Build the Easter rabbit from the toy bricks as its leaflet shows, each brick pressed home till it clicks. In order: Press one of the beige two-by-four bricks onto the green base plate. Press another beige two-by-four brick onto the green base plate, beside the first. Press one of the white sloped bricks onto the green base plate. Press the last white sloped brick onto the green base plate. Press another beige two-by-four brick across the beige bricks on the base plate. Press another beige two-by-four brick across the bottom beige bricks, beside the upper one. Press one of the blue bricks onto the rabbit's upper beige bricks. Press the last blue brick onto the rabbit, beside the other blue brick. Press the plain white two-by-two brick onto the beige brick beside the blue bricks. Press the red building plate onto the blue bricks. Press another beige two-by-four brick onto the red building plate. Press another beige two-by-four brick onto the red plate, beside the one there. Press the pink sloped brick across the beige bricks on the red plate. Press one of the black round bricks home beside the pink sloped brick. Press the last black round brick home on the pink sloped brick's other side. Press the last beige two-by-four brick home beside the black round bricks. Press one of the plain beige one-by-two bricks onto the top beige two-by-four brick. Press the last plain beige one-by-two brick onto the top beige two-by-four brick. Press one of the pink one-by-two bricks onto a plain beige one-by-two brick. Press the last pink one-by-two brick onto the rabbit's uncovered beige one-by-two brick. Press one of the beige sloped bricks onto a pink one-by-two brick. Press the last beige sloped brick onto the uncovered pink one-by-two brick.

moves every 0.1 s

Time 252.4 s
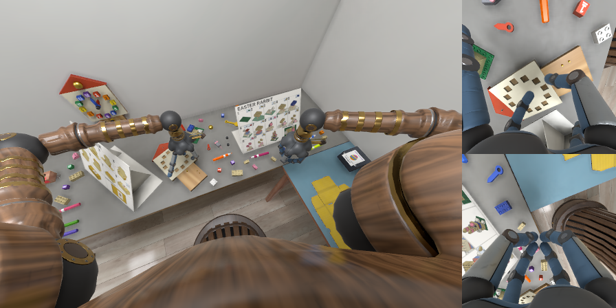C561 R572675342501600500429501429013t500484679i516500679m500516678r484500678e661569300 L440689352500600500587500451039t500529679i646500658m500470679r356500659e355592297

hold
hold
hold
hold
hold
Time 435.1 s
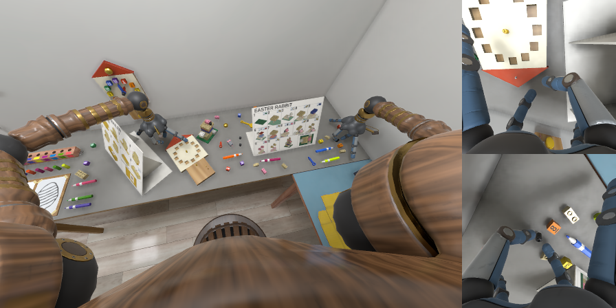C561 R675707396499600500401499486027t500477679i645500658m500523678r356500660e655593302 L398689378500600500485500401024t500522679i646500658m500478679r354500658e349586291

R500503499
R499500499
hold
Rt500505500m500496501r498500498
hold
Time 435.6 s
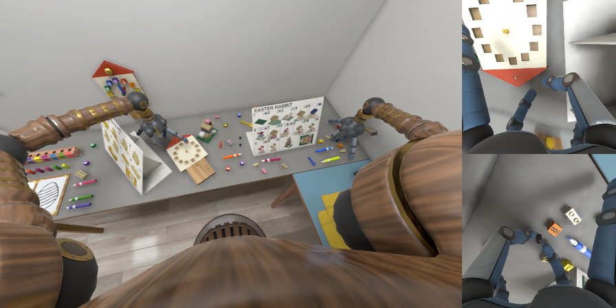C561 R675708396500600500401500486026t500478679i645500658m500523679r357500660e654594303 L398689379500600500485500401024t500522679i646500658m500478679r354500658e349586291

Rt500505500m500495500
Rt500505500m500494500r497500497
Rt500505500m500494500
Rt500505500m500494500
Rt500502499m500496498
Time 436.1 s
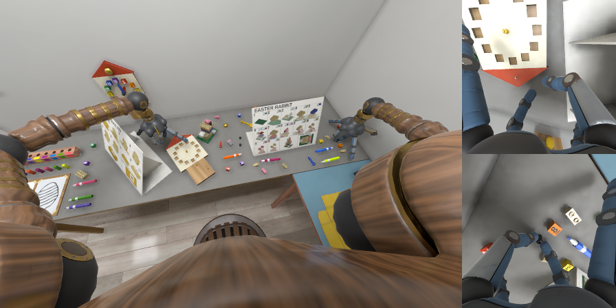C561 R675708396500600500401500486012t500485680i645500658m500517680r358500661e654594303 L398689379500600500485500401024t500522679i646500658m500478679r354500658e349586291

Rt500504497i499500501m500492495r498500498
Rt500508495i494500505m500488492r502500502
Rt500509495i490500508m500488493r506500505
Rt500509495m500488493r508500506
Ri492500506r508500506
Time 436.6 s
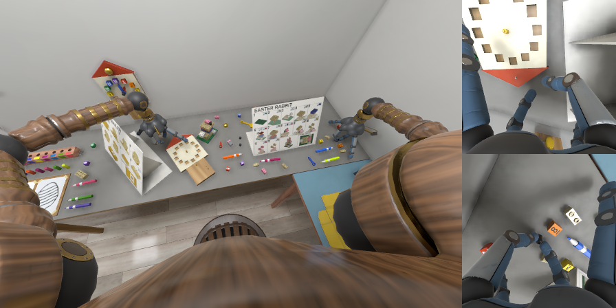C561 R675708396500600500401500486011t500485679i637500665m500515679r364500666e654594303 L398689379500600500485500401024t500522679i646500658m500478679r354500658e349586291

Ri492500506r506500504
Ri492500505r505500503
Ri493500505r505500503
Ri495500503r506500503
Ri496500502r506500503
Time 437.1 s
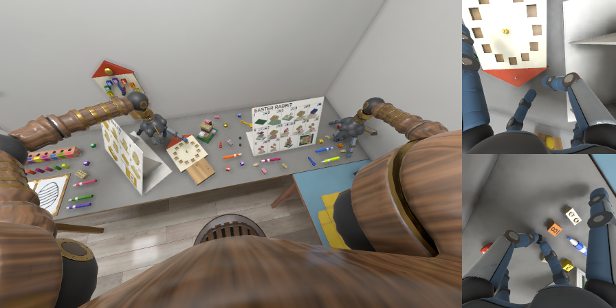C561 R675708396500600500401500486011t500485679i627500672m500515679r373500672e654594303 L398689379500600500485500401024t500522679i646500658m500478679r354500658e349586291

Ri500501500r506500503
Ri498500501r506500503
hold
Ri498500501r505500502
Ri498500501
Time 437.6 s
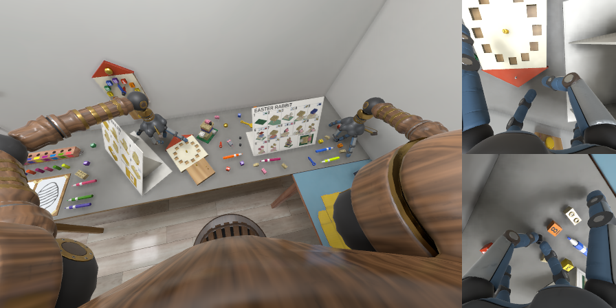C561 R675708396500600500401500486011t500485679i623500674m500515679r382500676e654594303 L398689379500600500485500401024t500522679i646500658m500478679r354500658e349586291

hold
R499494499
R499487499
R498479496t500509495i498500501m500488494r501500500
R493473493500499500500
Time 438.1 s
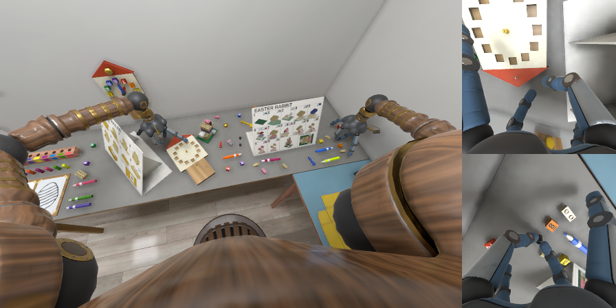C561 R674702395500600500401500486011t500485679i622500675m500515679r384500677e656591301 L398689378500600500485500401024t500522679i646500658m500478679r354500658e349586291

R487470487500498500500e512478485
R479468480500496500500
R474467474500494500500
R470468470500491501500
R467469469499490501500e511475473
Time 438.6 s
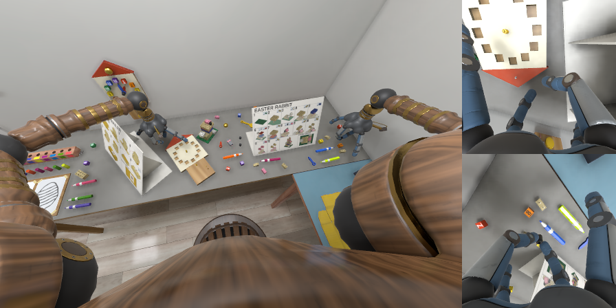C561 R661685383501600501403501474011t500485679i621500675m500515679r385500677e665578286 L398689379500600500485500401024t500522679i646500658m500478679r354500658e349586291

R465470470499489501500e508476479
R462473472499489501500e506479481
R459476475499489501500e504483486
R455479478499489502500e502485493
R452481483499489501500
